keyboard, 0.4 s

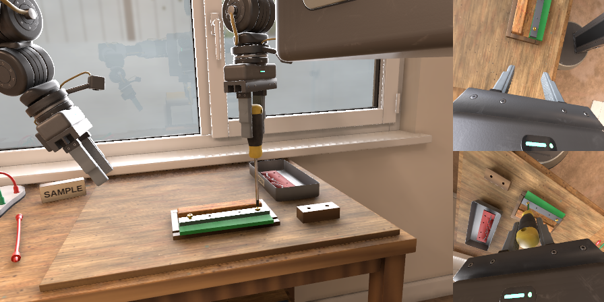R 46 105 617, 0 100 0, -60 0 -80, 33. L -230 158 559, 47 88 10, 21 0 -98, 56. Camera 1048, -1 23 97, 100 5 0

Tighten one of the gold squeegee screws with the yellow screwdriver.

R> s3 q43 x32
